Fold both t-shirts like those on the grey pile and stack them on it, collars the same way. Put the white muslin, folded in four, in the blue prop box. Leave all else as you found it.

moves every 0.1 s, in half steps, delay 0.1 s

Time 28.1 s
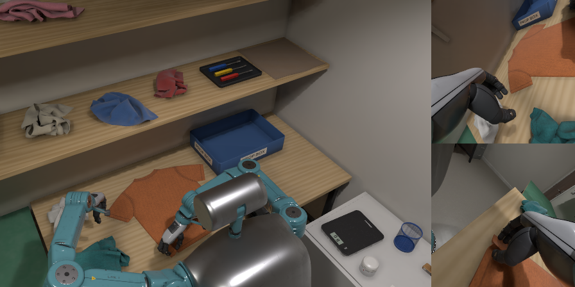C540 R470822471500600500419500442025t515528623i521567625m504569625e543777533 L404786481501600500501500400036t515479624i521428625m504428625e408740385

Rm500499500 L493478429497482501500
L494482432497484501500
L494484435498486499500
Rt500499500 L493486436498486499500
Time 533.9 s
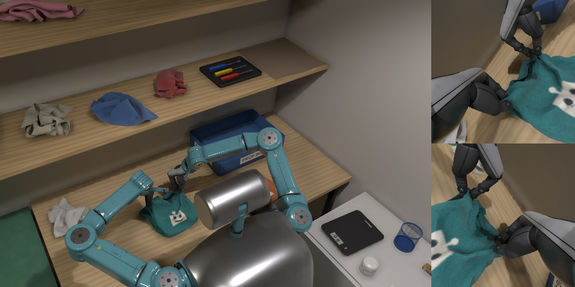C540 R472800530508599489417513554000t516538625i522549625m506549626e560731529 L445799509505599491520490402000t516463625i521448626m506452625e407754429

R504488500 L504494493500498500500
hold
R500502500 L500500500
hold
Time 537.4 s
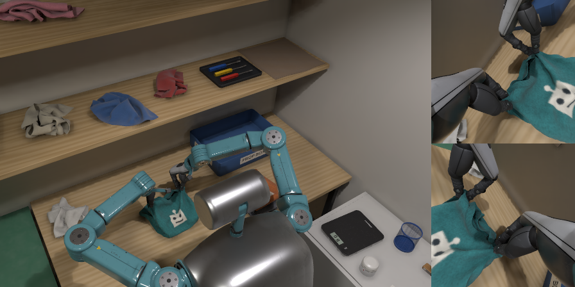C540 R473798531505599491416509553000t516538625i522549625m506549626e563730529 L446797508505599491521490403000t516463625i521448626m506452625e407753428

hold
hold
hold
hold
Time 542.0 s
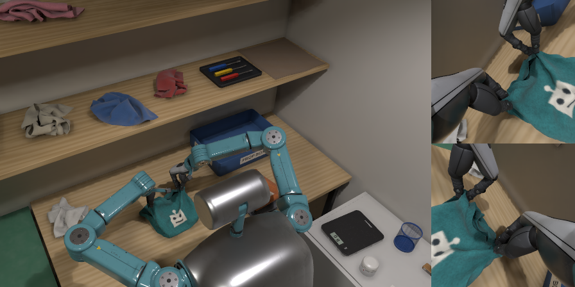C540 R473798531505599491416509553000t516538625i522549625m506549626e563730529 L446797508505599491521490403000t516463625i521448626m506452625e407753428

hold
hold
hold
hold
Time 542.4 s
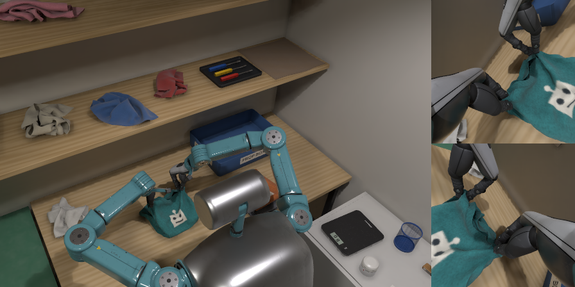C540 R473798531505599491416509553000t516538625i522549625m506549626e563730529 L446797508505599491521490403000t516463625i521448626m506452625e407753428

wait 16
R505490496502498501500 L505490496502500501500
R510478492503494502500 L509480489503500502500
R514470490505494503500 L513472487505498503500
R515470488505494503500 L514470485505498503500
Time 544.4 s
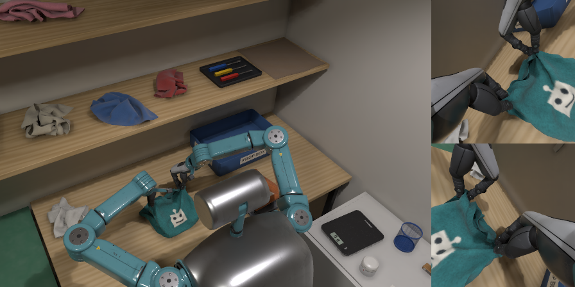C540 R475795530504600493414508551000t515538625i522549625m506549626e564729529 L448795507504600493521492403000t516463625i521448626m506452625e407752428

R516470486505494503500e526478493 L516468482505498503500
R518468486505492503500e522478491 L517468480505500503500
R521466482505492503500 L520466479505500503500
R520466479505492503500 L521468478505498503500e503472492
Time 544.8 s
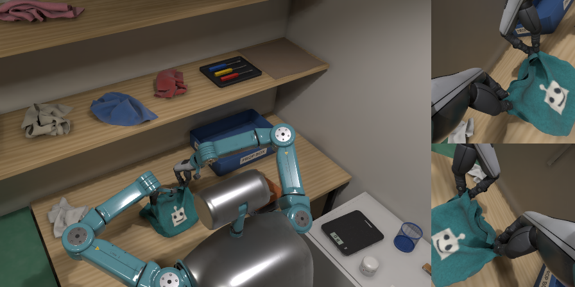C540 R478788527502600497412503547000t515538625i522549625m506549626e569725528 L451788503502600497522497403000t516462625i521448626m506452625e406749426

R522468481505492503500 L522468476505500503500e503476492
R524470477503492502500 L523470474e501482494
R522470476503494502500 L523472474503502502500e501482494
R522474476503496502500 L523472474e503480495
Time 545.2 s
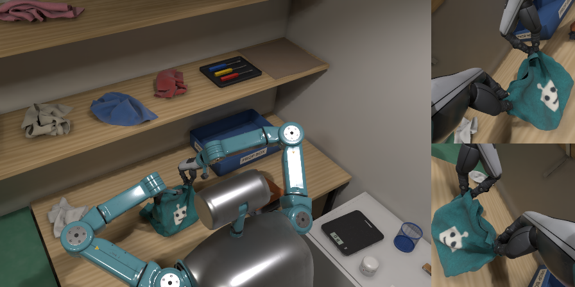C540 R483781522500600500409500542000t515538625i522549625m506549626e576722526 L456781498500600501522501402000t516462625i521448626m506452625e407744425

R523474474503496502500 L523472474501502503500e504480498
R524476473 L524476473501504503500e504480498
R523480474502498501500 L523480474503504502500
R520480475502498501500 L519482477503504502500
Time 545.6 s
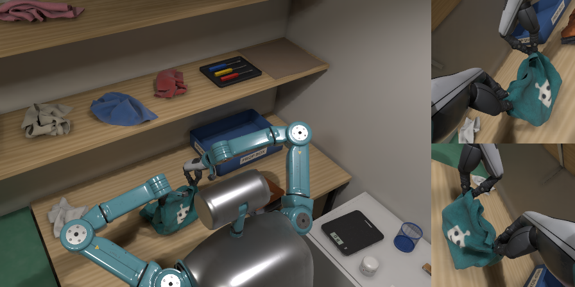C540 R488776517498600503408497539000t515538625i522549625m506549626e581719524 L461776492498600502520503402000t516462625i521448626m506452625e408740424

R519484477502498501500 L519484477
R517486480502498501500 L519486481
R510492488500498500500 L511492490
L502498497500502500500
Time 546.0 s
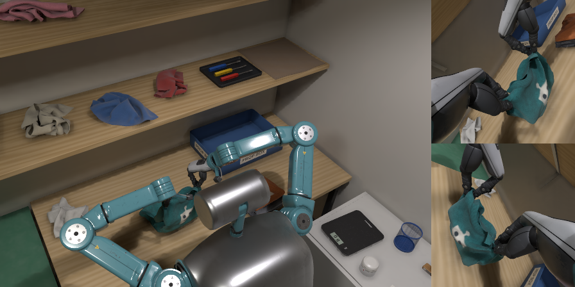C540 R492772512497600504408495538000t515538625i522549625m506549626e586717523 L465773488497600504519504402000t516462625i521448626m506452625e409737423

hold
L500500500
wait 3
L502500501
hold
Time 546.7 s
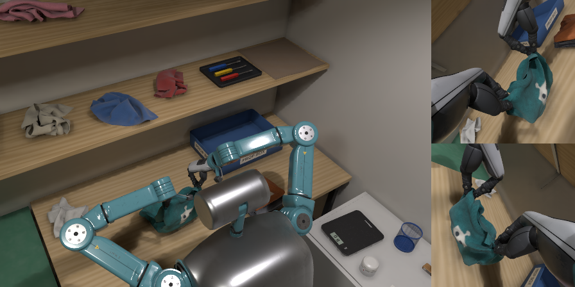C540 R492772512497600504407496538000t515538625i522549625m506549626e586717522 L465773488497600504518504402000t516462625i521448626m506452625e409737423

hold
hold
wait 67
R508508491500502500500 L504506490502498501500
R517516480500506500500 L507514481502496501500
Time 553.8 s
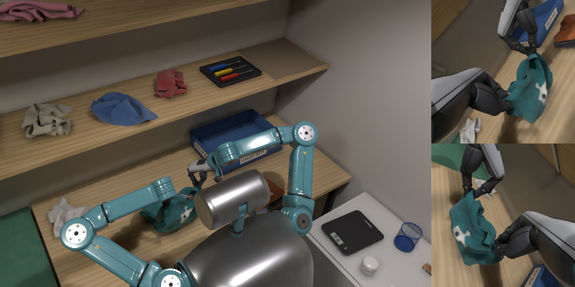C540 R492773512497600504408496538000t515538625i522549625m506549626e586717522 L465773488497600504518504402000t516462625i521448626m506452625e409737424

R519520477501508503500 L509520478500494500500
R516522479501508503500 L508522479500494500500
R511522483500508500500 L505522484500494500500
R506520490498508499500 L502520489498494499500
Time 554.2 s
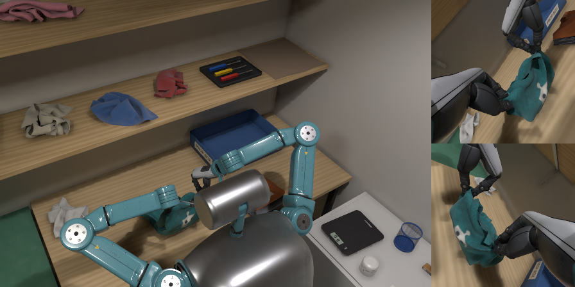C540 R496777508496600504410494543000t515538625i522549625m506549626e587717522 L467777484497600505522505403000t516462625i521448626m506452625e408737423

R500520500e491498499 L498520499
R494520510498502499500 L494518510498498499500
R483518520498500496500 L482516522497500498500
R475516529498500496500 L474516531497500498500
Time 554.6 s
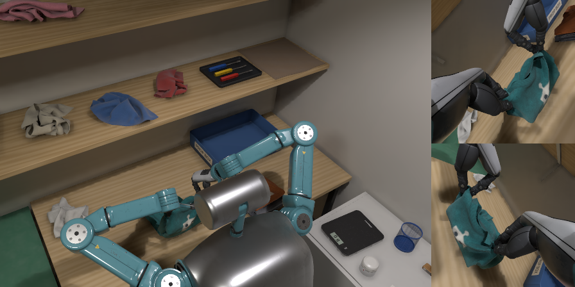C540 R495781508497600503411496546000t515538625i522549625m506549626e585717522 L466781484497600503524504403000t516462625i521448626m506452625e408739424

R469516537497500498500 L468518536497500498500
R468516539497500498500 L469516537e495514497
R470518536497500498500 L470518536498500496500e498512499
R473520532497500498500 L473520532498500496500
